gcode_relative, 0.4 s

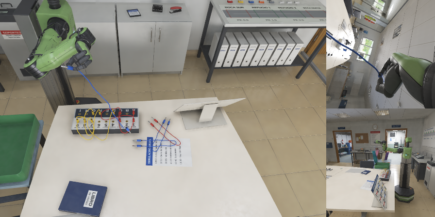R 295 -683 724, -55 -83 -11, 76 -55 35, 3, tips 17 33 107, 19 58 108, 7 45 63, -10 43 56. Base. Camera 570 -1389 1358, 10 63 -77, 100 -5 8

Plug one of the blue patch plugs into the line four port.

G91 G1 X3.3 Y2.2 Z0.0 A0.0 B0.0 C0.0 S0.0
M100 (base) -0.1 0.0 -3.0
